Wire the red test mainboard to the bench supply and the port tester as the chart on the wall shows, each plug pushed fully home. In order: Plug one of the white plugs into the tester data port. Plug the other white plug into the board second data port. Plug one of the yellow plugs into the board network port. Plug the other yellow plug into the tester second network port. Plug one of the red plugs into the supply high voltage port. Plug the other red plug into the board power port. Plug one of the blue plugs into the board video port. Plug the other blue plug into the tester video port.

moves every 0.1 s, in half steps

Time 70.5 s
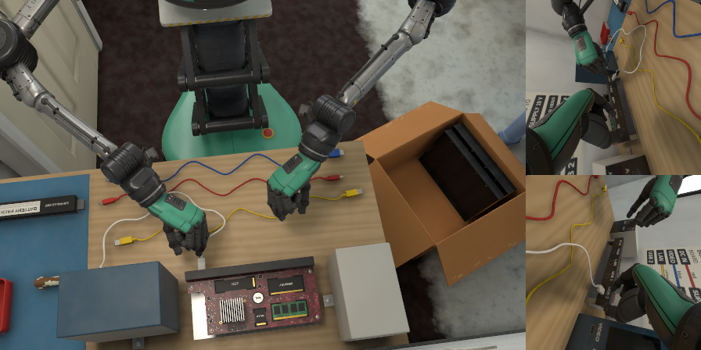C568 R464728302498575434599494490014t515527624i515568626m506543574r490540566l479539559e378681387 L517724321518581444593505537016t515474624i515432625m507457574r490460566l479461560e585669417

R459486523502538498500 L528504521500462500500
R462490519502538498500 L530502519498462500500
R464496515502538498500 L530500519498460500500
R466500511502540498500 L532500521498460500500
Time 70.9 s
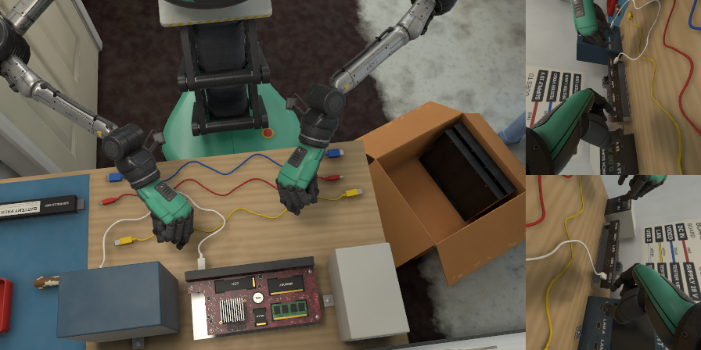C568 R455726306481576438593493463014t515527624i515568626m506544574r490540566l479539559e373683391 L524724326533581451579506562016t515474624i515432625m507457574r490460566l479461560e588671421

R468504509502540498500 L530502521500460500500
R468506505502538500500 L530504521500462500500
R468508505502538500500 L530502519500462500500e498498498
R468508505502538498500 L532502519500460500500
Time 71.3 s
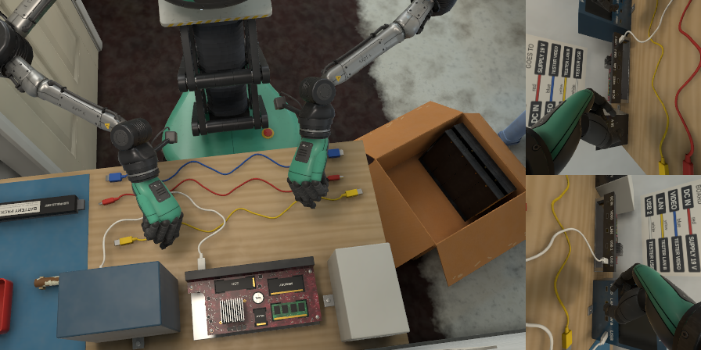C568 R448728308466577447578492438014t515527624i515568626m506544574r490540566l479539559e373685392 L531725330545581462558506581016t515474624i515432625m507457574r490460566l479461560e589673422

R470510505502538498500 L530502521500460500500
R470510505502538500500 L530504521500462498500
R470508505502538500500 L530502519500462498500
R468508505502538500500 L530502519500462500500
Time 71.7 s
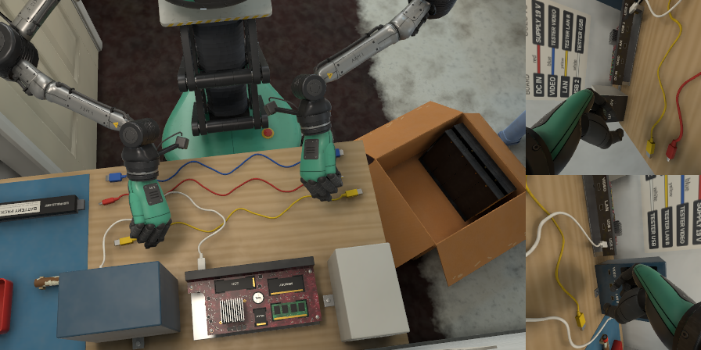C568 R440730309454579459558493419014t515527624i515568626m506544574r490540566l479539559e375688391 L538726335554581476533506594016t515474624i515432625m507457574r490460566l479461560e588674421

R468508505502538500500 L530504519500462500500
R468508503502538500500e514502490 L532508519502462500500
R468512503502538498500e514500490 L532516515502462500500
R470514503502536498500 L530526513500462498500
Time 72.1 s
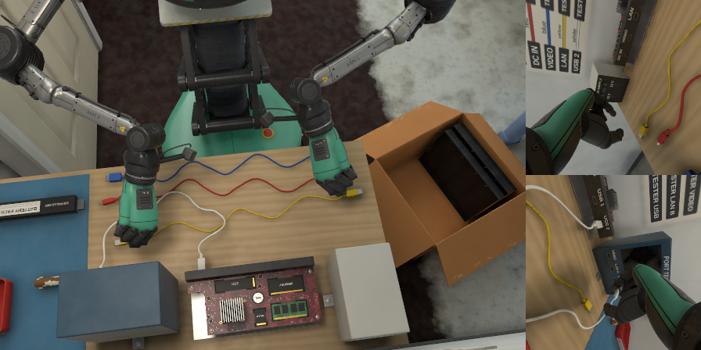C568 R434732310446580473537493407014t515527624i515568626m506544574r490540566l479539559e377689390 L544727338558581490509506599016t515474624i515432625m507457574r490460566l479461560e586675419

R472520503502534500500 L528540507500464498500e484510480
R474524503502530500500 L524548503500468500500
R482524502502524500500 L518542498500476500500
R488518502500516500500 L512534498500484500500
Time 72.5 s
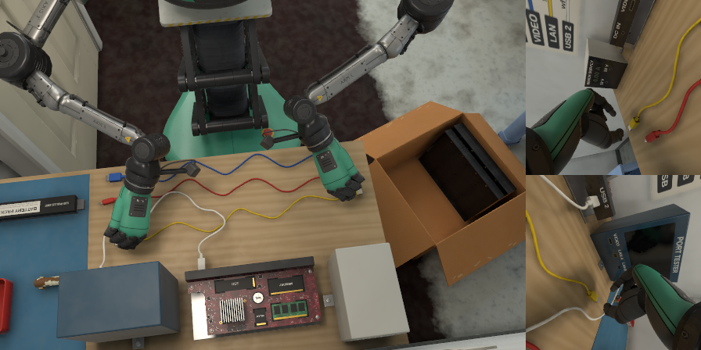C568 R428737311442581487514494401014t515527624i515568626m506544574r490540566l479539559e380691388 L549737340559581504485506599016t515474624i515432625m507457574r490460566l479461560e583678415

L508518500
R498502502500502500500
L498498502500500498500
L498500500
